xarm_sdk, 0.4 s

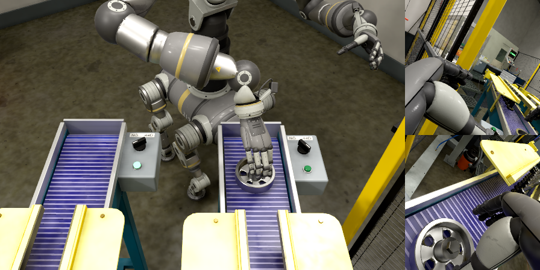R 666 -297 80, 0 0 -100, 97 -26 0, 81, tips 13 -10 103, 18 89 104, 3 89 106, -10 87 103, -24 84 88. L 583 106 163, 11 -98 -19, -96 -6 -28, 81, tips 13 10 103, 18 -89 104, 3 -89 105, -11 -90 102, -24 -88 86. Camera 1050 -711 770, -56 37 -74, 55 83 0
right.set_servo_cartesian([665.7, -297.0, 80.4, -179.9, 0.2, 75.2])
right.set_gripper_position(850)
right.move_thumb(12.7, -10.3, 103.2)
right.move_index(17.7, 88.9, 104.3)
right.move_middle(3.1, 88.5, 105.7)
right.move_ring(-10.4, 86.7, 102.9)
right.move_little(-23.8, 83.7, 88.0)
left.set_servo_cartesian([583.2, 106.2, 163.0, -124.3, -70.4, -140.7])
left.set_gripper_position(850)
left.move_thumb(12.6, 10.3, 103.3)
left.move_index(17.7, -89.0, 104.3)
left.move_middle(3.3, -89.5, 105.3)
left.move_ring(-10.6, -90.1, 102.1)
left.move_little(-23.6, -87.9, 85.7)

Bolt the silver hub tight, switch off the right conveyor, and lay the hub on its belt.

right.set_servo_cartesian([650.1, -308.4, 96.0, -179.1, 1.0, 76.2])
right.set_gripper_position(662)
right.move_thumb(12.7, 4.3, 104.1)
right.move_index(17.5, 78.1, 104.7)
right.move_middle(3.2, 76.4, 105.0)
right.move_ring(-10.4, 76.7, 102.2)
right.move_little(-23.6, 73.6, 92.2)
left.set_servo_cartesian([583.3, 106.2, 162.8, -124.3, -70.4, -140.6])
